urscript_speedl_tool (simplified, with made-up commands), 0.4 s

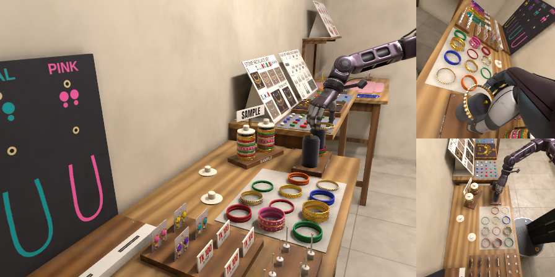R 370 295 961, 0 100 0, -82 0 -58, 61, tips 13 3 105, 18 76 105, 3 76 105, -10 72 102, -23 72 92. Base. Camera 454, -1 32 95, 100 4 0

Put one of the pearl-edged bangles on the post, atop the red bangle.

speedl(in_tool([-0.137, -0.139, 0.025, 0.00, 0.00, 0.00]), a=5)
rq_move(108)
set_thumb([0.000, 0.000, 0.000])
set_index([0.000, 0.000, 0.000])
set_middle([0.000, 0.000, 0.000])
set_ring([0.000, 0.000, 0.000])
set_little([0.000, 0.000, 0.000])
set_base([0.000, 0.000, 0.000])
